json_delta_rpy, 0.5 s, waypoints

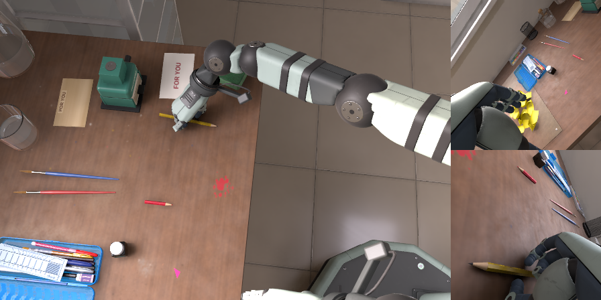R 650 -395 -2, 7 -7 -100, 68 74 -1, 12, tips 14 22 91, 15 57 91, 5 36 63, -9 34 55. L 440 -12 277, 0 0 -100, -100 0 0, 81, tips 13 10 103, 18 -89 104, 3 -89 105, -11 -90 102. Camera 506 -8 896, 6 -34 -94, -99 -12 -2

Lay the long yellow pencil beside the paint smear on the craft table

{"right": {"position": {"x": 0.0, "y": 0.2, "z": -0.2}, "grip": 0.08, "thumb": {"thumb_x": 0.0, "thumb_y": 5.0, "thumb_z": 0.0}, "index": {"index_x": 0.0, "index_y": -5.0, "index_z": 0.0}, "middle": {"middle_x": -0.8, "middle_y": 0.0, "middle_z": -0.4}, "ring": {"ring_x": 0.0, "ring_y": 0.0, "ring_z": -0.6}}, "left": {"position": {"x": -0.3, "y": 0.1, "z": 0.0}, "rotation": {"roll": -0.1, "pitch": -0.1, "yaw": 0.0}}}
